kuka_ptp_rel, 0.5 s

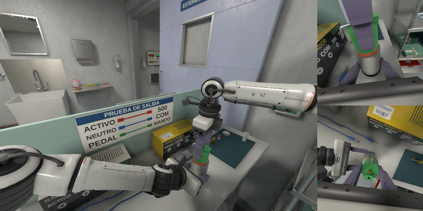R joints 120 55 -112 101 -73 90 13, 453 -293 1025, -1 0 -100, 49 -87 0, 56. L joints 92 -9 -115 84 -147 23 -105, 453 -292 915, 33 -76 -56, -92 -40 0, 67. Torso joints 361. Base. Camera 159 -27 1368, 89 -27 -38, -29 -96 0

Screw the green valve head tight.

R: PTP_REL {A1 3.11, A2 -0.96, A3 -4.23, A4 0.16, A5 1.48, A6 -1.99, A7 57.13}
R: GRIP(53.2)
L: PTP_REL {A1 -0.02, A2 0.04, A3 0.02, A4 0.05, A5 -0.05, A6 0.02, A7 0.01}
L: GRIP(59.4)
